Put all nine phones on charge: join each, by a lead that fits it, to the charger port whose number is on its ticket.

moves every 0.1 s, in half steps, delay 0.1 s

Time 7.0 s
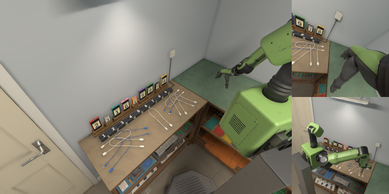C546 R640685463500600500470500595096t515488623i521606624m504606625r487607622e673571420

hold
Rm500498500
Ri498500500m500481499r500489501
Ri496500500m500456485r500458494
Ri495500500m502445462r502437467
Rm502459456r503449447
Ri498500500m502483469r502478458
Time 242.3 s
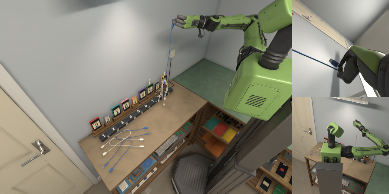C546 R542578476416490554448485416000t517539607i519552609m507545563r489543557e664593488

hold
hold
hold
hold
hold
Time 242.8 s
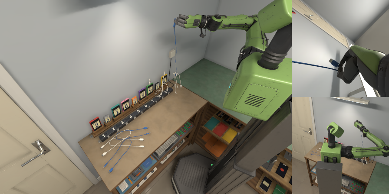C546 R544579477417490555446485417000t517539607i519552609m507545563r489543557e668593487

hold
hold
hold
hold
hold
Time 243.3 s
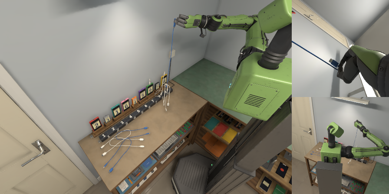C546 R544578477417490555446485417000t517539607i519552609m507545563r489543557e668593487

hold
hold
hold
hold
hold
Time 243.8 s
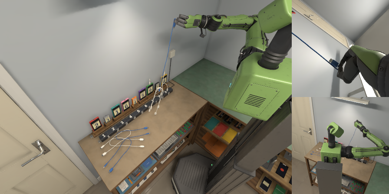C546 R544578477417490555446485417000t517539607i519552609m507545563r489543557e668593487

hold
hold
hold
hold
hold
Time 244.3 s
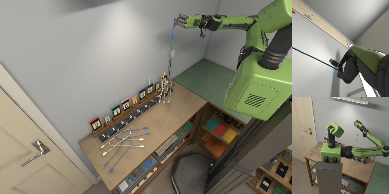C546 R544578477417490555446485417000t517539607i519552609m507545563r489543557e668593487

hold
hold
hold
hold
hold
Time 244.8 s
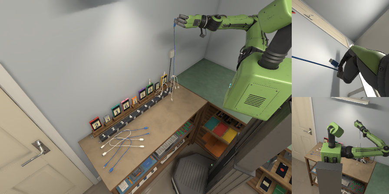C546 R544578477417490555446485417000t517539607i519552609m507545563r489543557e668593487

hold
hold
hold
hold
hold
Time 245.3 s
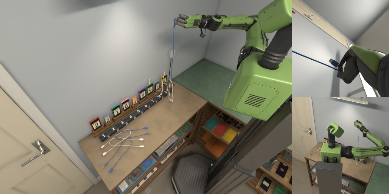C546 R544578477417490555446485417000t517539607i519552609m507545563r489543557e668593487

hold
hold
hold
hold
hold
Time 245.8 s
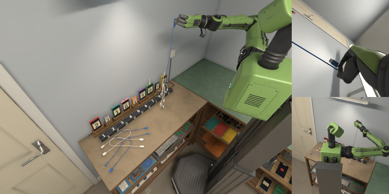C546 R544578477417490555446485417000t517539607i519552609m507545563r489543557e668593487

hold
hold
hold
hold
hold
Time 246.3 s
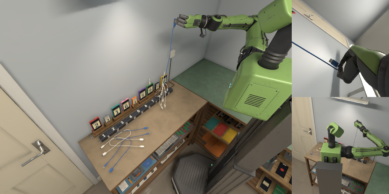C546 R544578477417490555446485417000t517539607i519552609m507545563r489543557e668593487

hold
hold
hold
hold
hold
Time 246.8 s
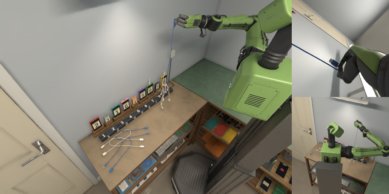C546 R544578477417490555446485417000t517539607i519552609m507545563r489543557e668593487

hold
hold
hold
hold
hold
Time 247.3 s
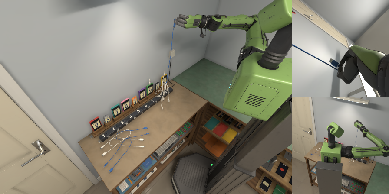C546 R544578477417490555446485417000t517539607i519552609m507545563r489543557e668593487

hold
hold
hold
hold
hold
